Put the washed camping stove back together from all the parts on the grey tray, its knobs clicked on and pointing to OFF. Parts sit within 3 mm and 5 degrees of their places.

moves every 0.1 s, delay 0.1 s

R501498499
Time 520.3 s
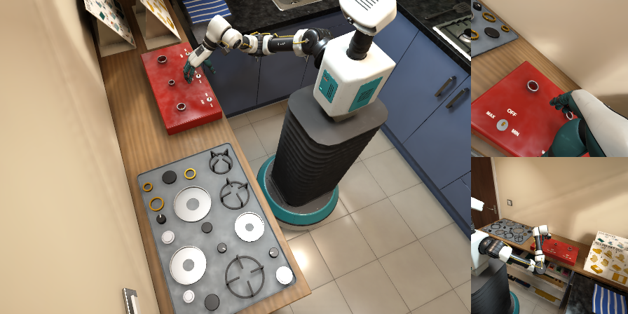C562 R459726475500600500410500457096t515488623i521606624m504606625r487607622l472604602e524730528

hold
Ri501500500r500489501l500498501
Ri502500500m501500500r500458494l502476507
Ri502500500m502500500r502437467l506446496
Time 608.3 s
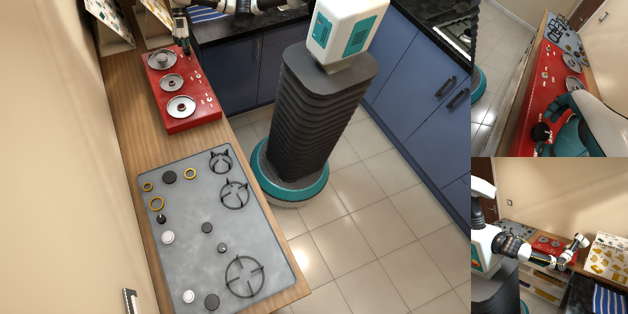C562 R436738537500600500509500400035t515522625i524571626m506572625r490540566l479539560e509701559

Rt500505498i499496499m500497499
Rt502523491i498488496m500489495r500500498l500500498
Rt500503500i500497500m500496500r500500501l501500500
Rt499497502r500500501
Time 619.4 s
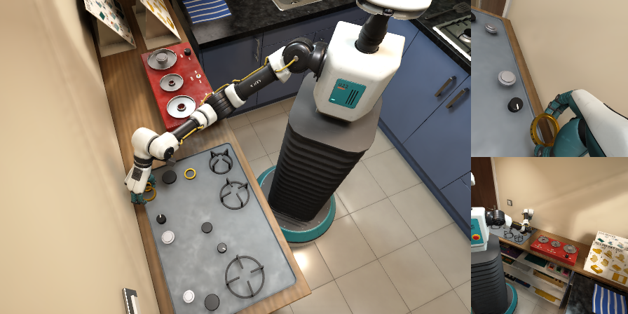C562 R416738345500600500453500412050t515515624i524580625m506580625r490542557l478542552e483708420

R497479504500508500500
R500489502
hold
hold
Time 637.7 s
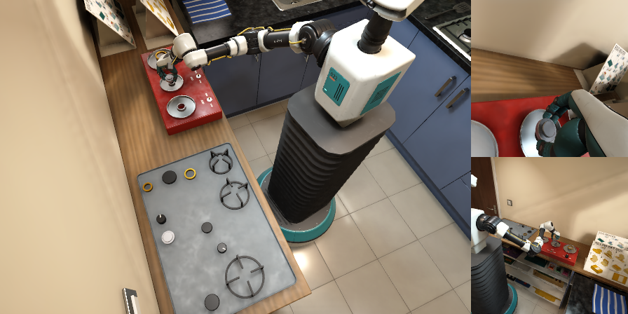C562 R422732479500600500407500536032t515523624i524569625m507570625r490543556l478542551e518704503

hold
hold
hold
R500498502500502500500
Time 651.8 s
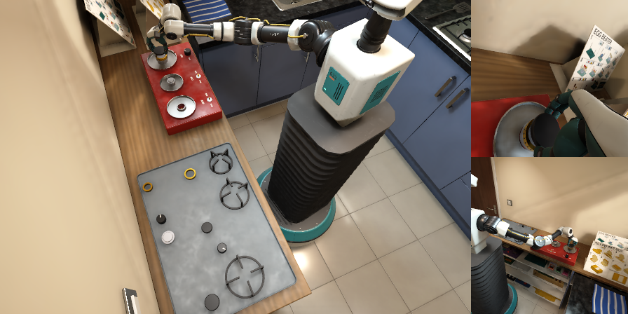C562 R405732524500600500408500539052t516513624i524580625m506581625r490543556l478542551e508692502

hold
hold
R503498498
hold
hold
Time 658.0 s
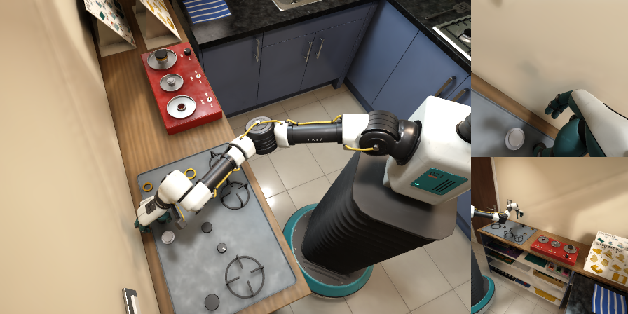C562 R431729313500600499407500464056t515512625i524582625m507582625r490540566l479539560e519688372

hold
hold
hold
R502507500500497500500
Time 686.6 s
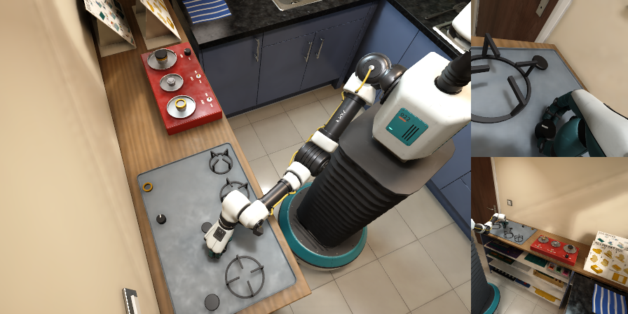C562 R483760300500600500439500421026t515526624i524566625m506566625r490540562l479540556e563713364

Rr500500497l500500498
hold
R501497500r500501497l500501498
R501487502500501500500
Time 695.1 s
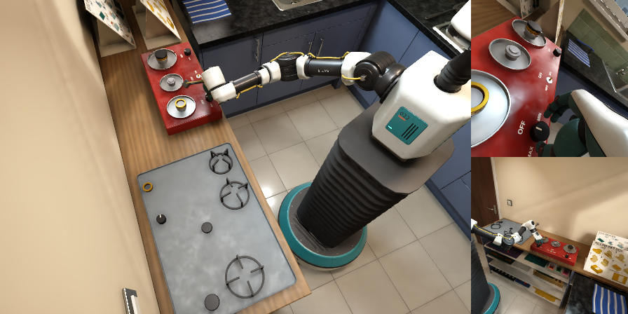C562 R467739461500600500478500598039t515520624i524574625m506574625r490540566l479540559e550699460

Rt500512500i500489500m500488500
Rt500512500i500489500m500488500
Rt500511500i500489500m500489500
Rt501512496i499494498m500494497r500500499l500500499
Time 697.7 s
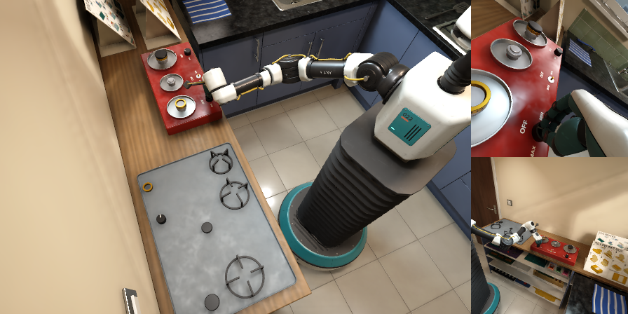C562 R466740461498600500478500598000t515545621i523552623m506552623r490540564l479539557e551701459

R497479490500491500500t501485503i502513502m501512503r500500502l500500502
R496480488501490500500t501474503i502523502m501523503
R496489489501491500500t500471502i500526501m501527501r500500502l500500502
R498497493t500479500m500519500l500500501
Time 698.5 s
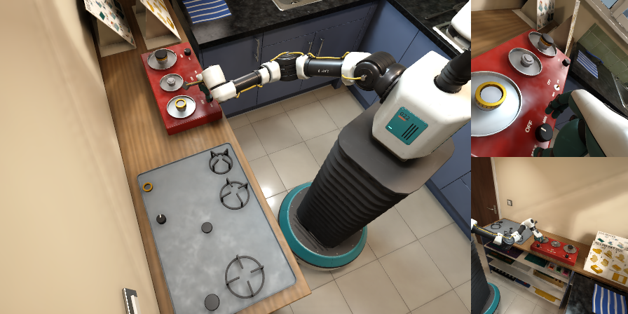C562 R463735457500600500464500593057t515511624i524583626m506583626r490540566l479539559e550699459

B502503506
B506508517
B510514529
B515520540
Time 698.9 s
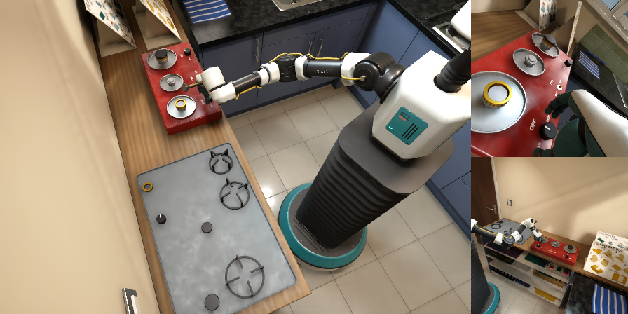C562 R462735453500600500463500593058t515510624i523583626m506583625r490540566l479539559e548698456

B518526551
B521530560
B523534568
B525537573
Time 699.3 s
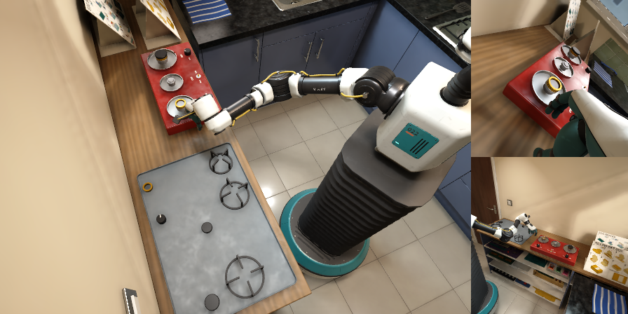C562 R454735414500600500450500586058t515510624i523583626m506583625r490540566l479539559e539699430

B525539576
B526540578
B526540578
B525539576
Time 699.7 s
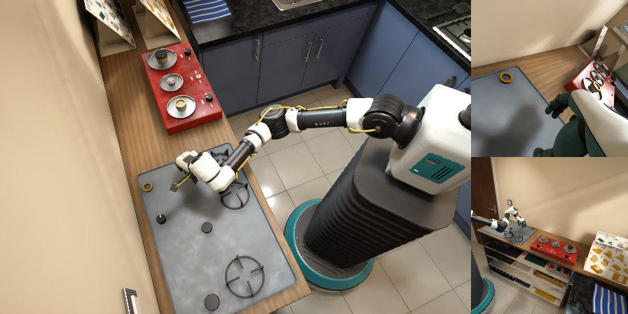C562 R453735353500600500432500573058t515510624i523583626m506583625r490540566l479539559e532699387

B524537573
B522533567
B520529559
B517525550
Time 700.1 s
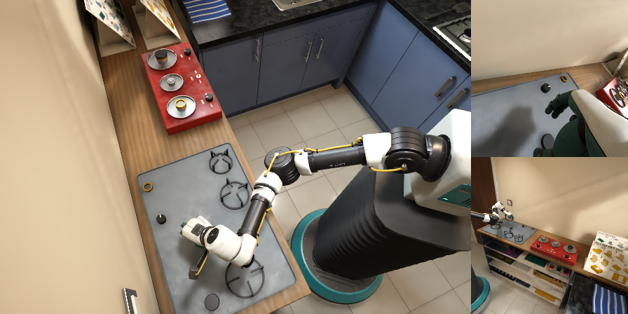C562 R466734295500600501417499556058t515510624i523583626m506583625r490540566l479539559e535698346

B514520539
B510514528
B506508516
hold
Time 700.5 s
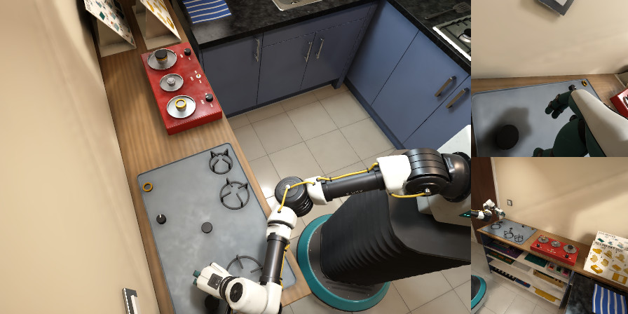C562 R478734264500600501411499546058t515510624i523583626m506583625r490540566l479539559e541698323

hold
hold
hold
hold
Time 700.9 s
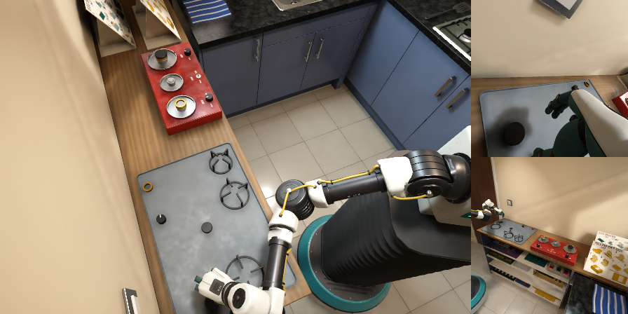C562 R479735262500600500411500545058t515510624i523583626m506583625r490540566l479539559e542698321

hold
hold
hold
hold
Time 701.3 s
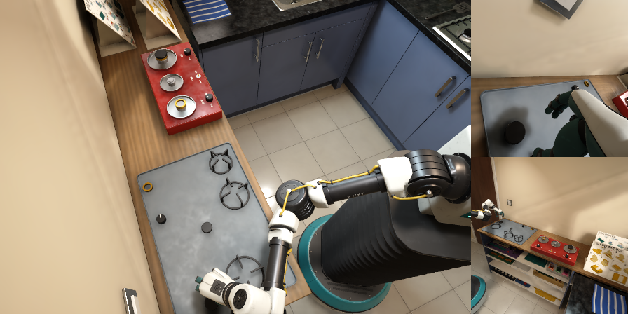C562 R479734262500600500411500545058t515510624i523583626m506583625r490540566l479539559e542699321

R500505498500497500500
R499512495500494500500
R497522492500491500500
R495528490500489500500
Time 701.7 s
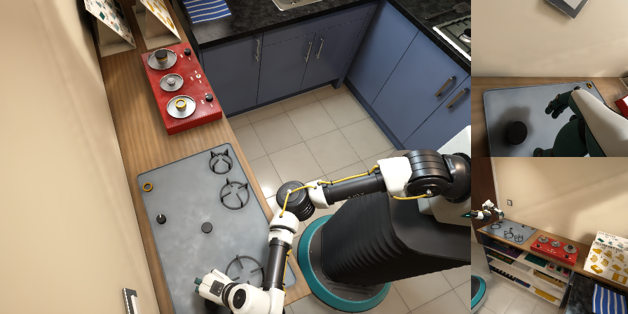C562 R479737261500600500409500541058t515510624i523583626m506583625r490540566l479539559e543700321

R496529491500490500500
R497525493500492501500
R498518496500495501500
R500512498
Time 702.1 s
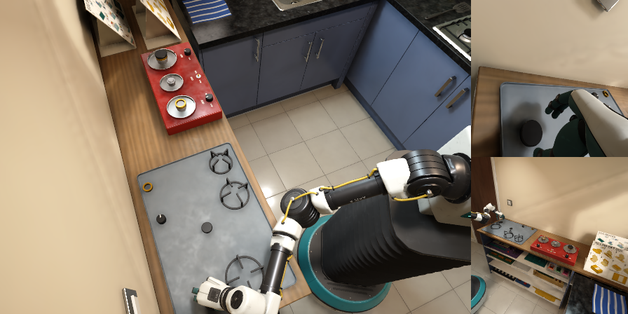C562 R476749257500600501404500528058t515510624i523583626m506583625r490540566l479539559e547707318

hold
R502500500
R501498501
hold
R501499501
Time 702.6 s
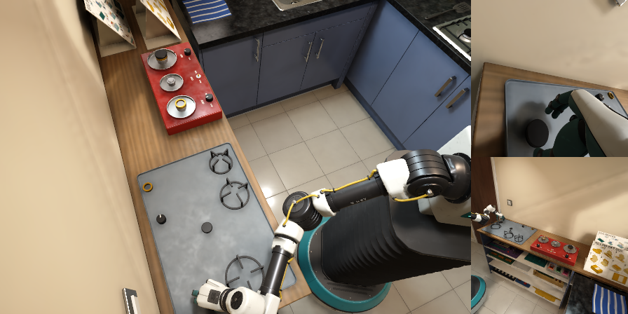C562 R476753256500600501404499526058t515510624i523583626m506583625r490540566l479539559e548709316

R500505500499499500500
R500511500
R501514500500500500500
R502512500
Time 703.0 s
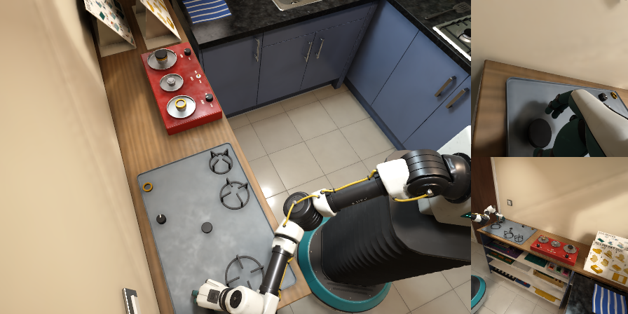C562 R476756256500600500403500525058t515510624i523583626m506583625r490540566l479539559e549710316

R502509500
R501505500
R501502500
hold
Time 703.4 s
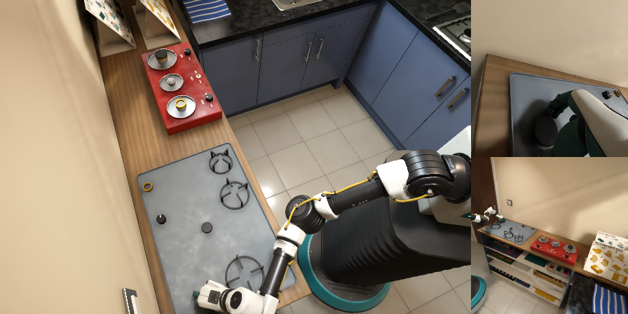C562 R476761256500600500403500526058t515510624i523583626m506583625r490540566l479539559e551712315

hold
Rt500506500i500496500m500495500
hold
Rt500506500i500496500m500495500
Rt500504500i500495500m500495500
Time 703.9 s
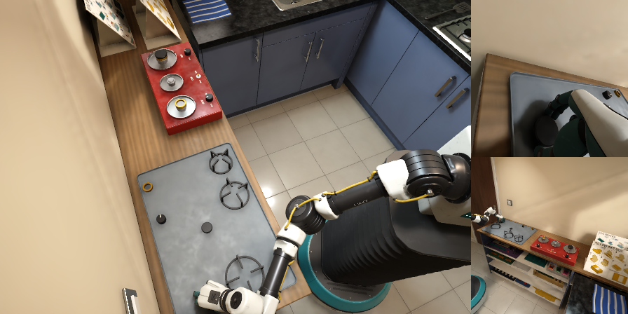C562 R476761256500600500403500526051t515514624i523580626m506580626r490540566l479539559e551712314

Rt500504500i500495500m500495500
Rt500499500i500494500m500499500
Rt500504499i500498499m500498499r500500499
Rt500512499i500496499m500495499r500500497l500500498
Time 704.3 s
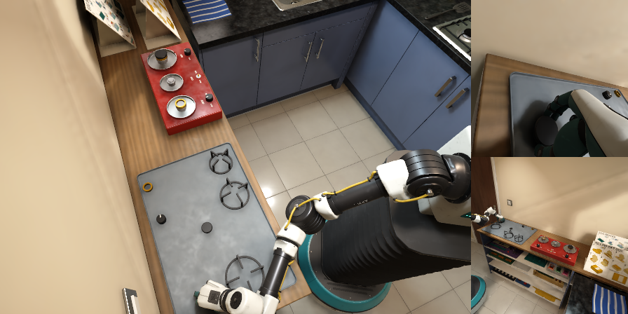C562 R476761256500600500403500526046t515515624i524575626m506576626r490540566l479539559e551712315

Rt501519497i499494499m500492498
Ri499493499r500500497l501500497
Rt501518496i499490498m500490497r500500497
Rt501518497r500500497l501501498
Rr500500497l500500498
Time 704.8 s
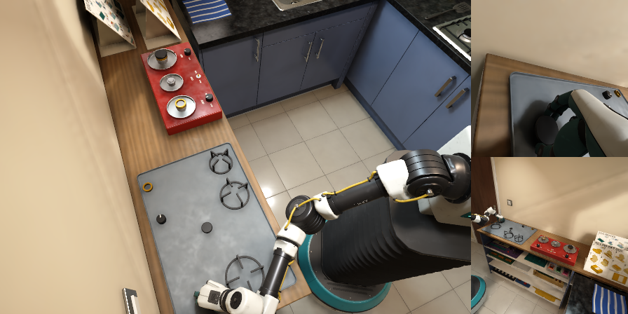C562 R476761256500600500403500526043t515517624i524575625m506576625r491540562l479539556e551712315

Rr500500497l500500498
hold
R501496501r500501497l500501498
R501489501
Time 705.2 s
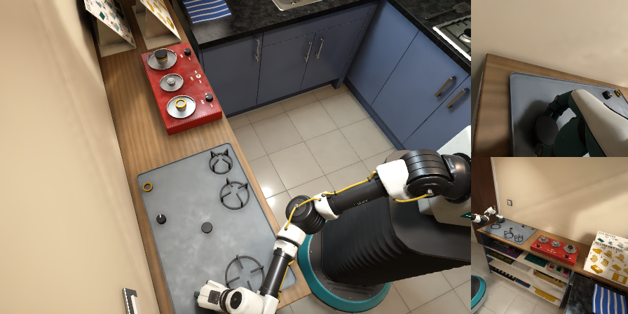C562 R476761256500600500403500526043t515517624i524575625m506575625r491540559l479540554e551712315

R499479501
R493468503500498500500t502519497r499501499l500501499
R487461506500497500500
R482458508500497500500
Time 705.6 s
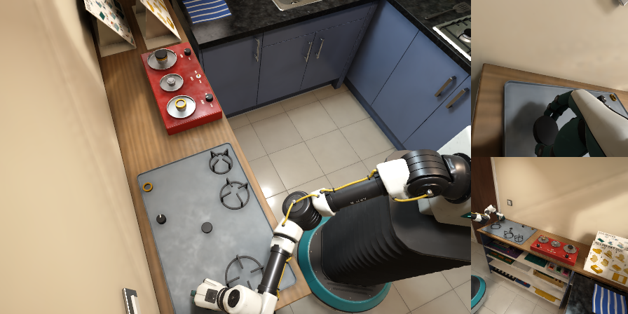C562 R473751257500600500403500524043t515517624i524575625m506575625r490541557l479541552e548708317

R480460508500496500500r500502499l500501499
R479462508500496500500
R481466508500496500500
R484471506500497500500
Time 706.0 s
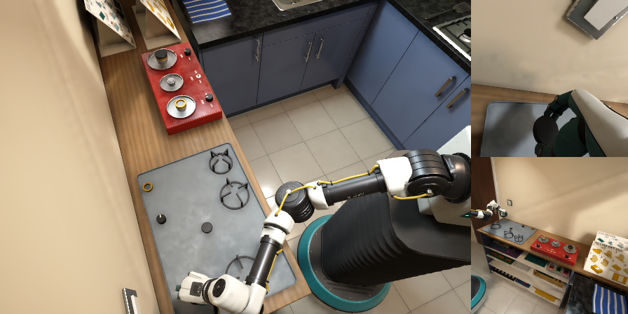C562 R464736260500600500402500519043t515517624i524575625m506575625r490543556l478542551e541697320

R488478505500498500500
R494487503
hold
hold
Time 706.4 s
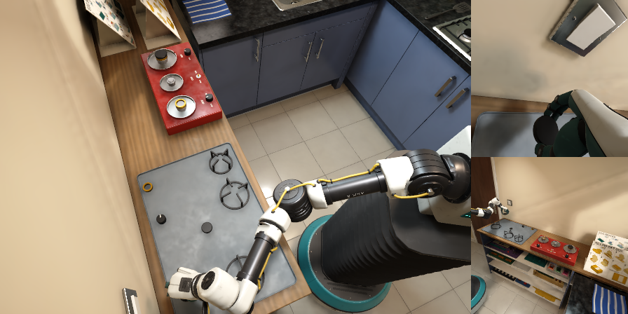C562 R460729262500600500401500516043t515517624i524575625m506575625r490543556l478542551e539692319

hold
hold
B498498496
B495495490
B491491483
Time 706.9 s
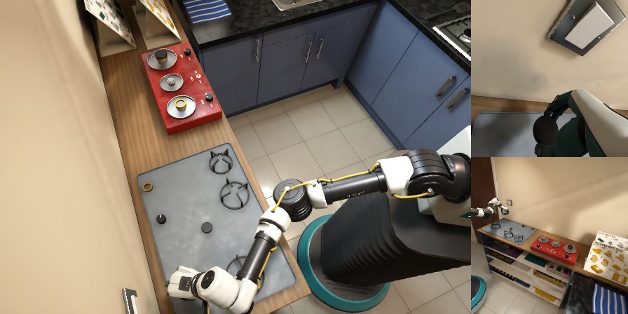C562 R459729263500600500401500517043t515517624i524575625m506575625r490543556l478542551e538692319

B487487476
B484483469
B481480463
B478477458
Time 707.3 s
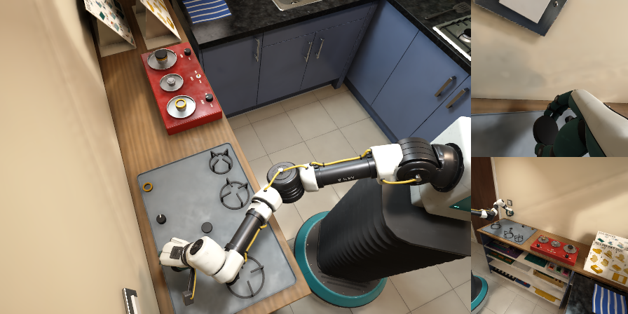C562 R450729286500600500403500525043t515517624i524575625m506575625r490543556l478542551e534692334

B475475454
B473474451
B472473447
B471472445
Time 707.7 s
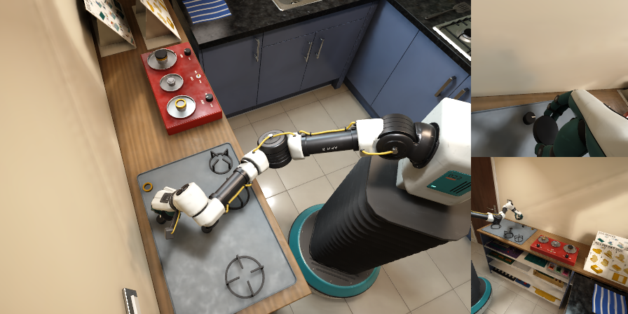C562 R439729328500600500408500538043t515517624i524575625m506575625r490543556l478542551e529692362

B471472445
B471471445
B472472447
B473474450
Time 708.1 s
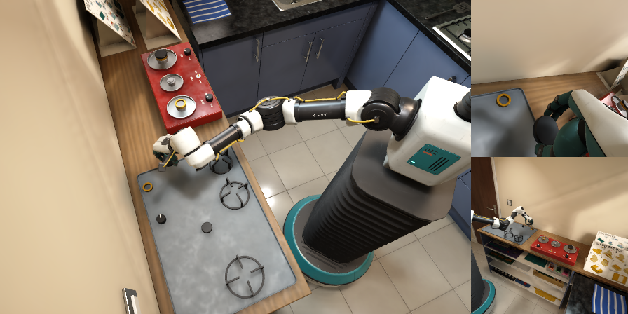C562 R433729379500600500415500553043t515517624i524575625m506575625r490543556l478542551e528692397

B475476453
B476477456
B479479461
B483482467
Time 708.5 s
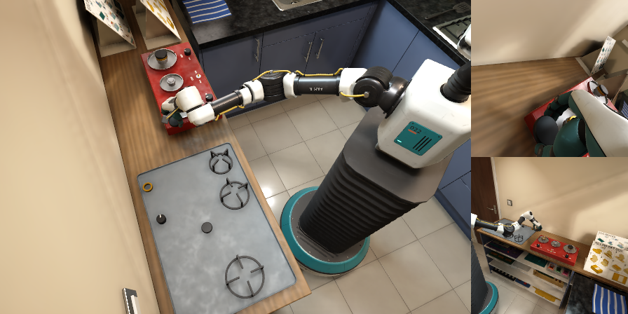C562 R436729422500600500423500564043t515517624i524575625m506575625r490543556l478542551e532692428

B487486473
B490490480
B493493487
hold
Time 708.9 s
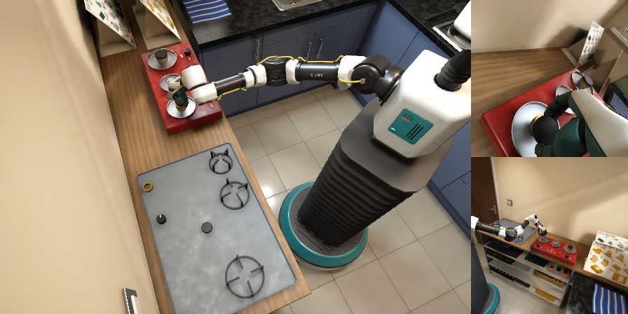C562 R439729445500600500428500569043t515517624i524575625m506575625r490543556l478542551e536692446

hold
Rt503519496i499492499m499491498
hold
hold
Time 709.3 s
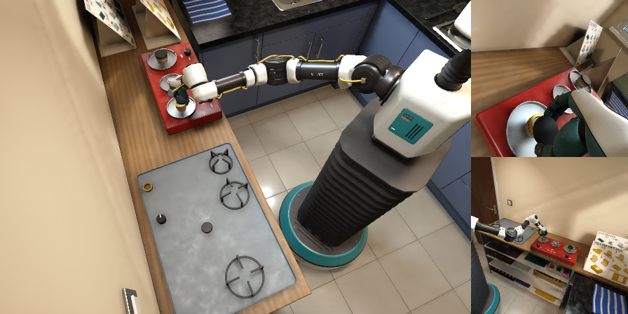C562 R439729445500600500428500570043t516517624i524575625m506575625r490543556l478542551e537692448

hold
hold
Rt500518496i499490498
hold
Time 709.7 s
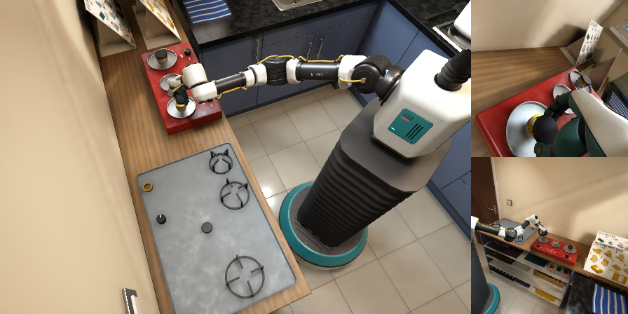C562 R439729446500600500428500570043t517518624i524576625m506575625r490543556l478542551e537692447

hold
R497500504500499500500
R493502509500498500500
R494505508
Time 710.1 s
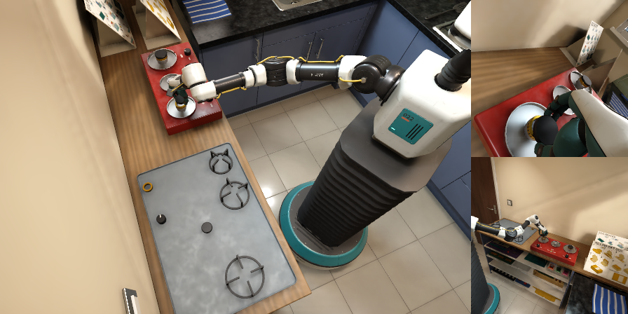C562 R438730447500600500428500569043t516517624i524575625m506575625r490543556l478542551e536693447

R497506505
R500504502
hold
Rt499519497i499491499m501491498
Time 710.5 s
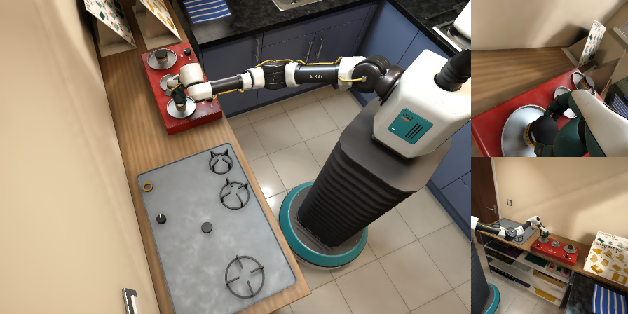C562 R436732449500600500427500568043t516517624i524575625m506575625r490543556l478542551e535694443

hold
hold
hold
R501502499
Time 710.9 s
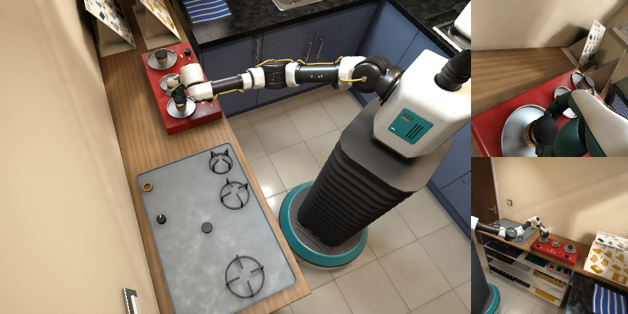C562 R436732449500600500427500568043t514517624i524575626m507576626r490543556l478542551e536694444

R501505500
R501506499
R502504500t502519496
R502503500
